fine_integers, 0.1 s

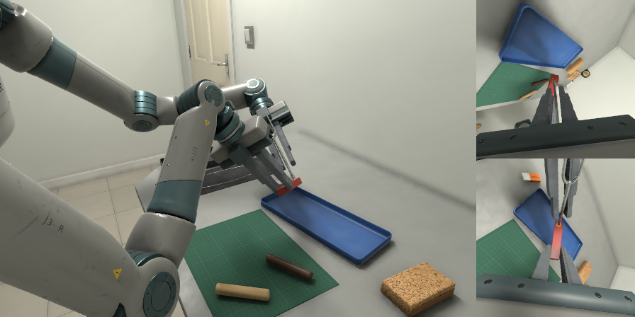R 600 32 130, 60 -10 -79, 63 -55 55, 21. L 650 106 145, -5 -87 -50, 85 -30 43, 16. Camera 320 -512 476, 29 86 -41, 94 -34 -6
59966,3246,12951,23602,12133,7257,2079,64957,10623,14463,19039,10270,-6610,1648

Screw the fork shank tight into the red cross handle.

59929,3238,12982,23600,12126,7275,0,64600,10685,14450,14084,15118,-7460,1648
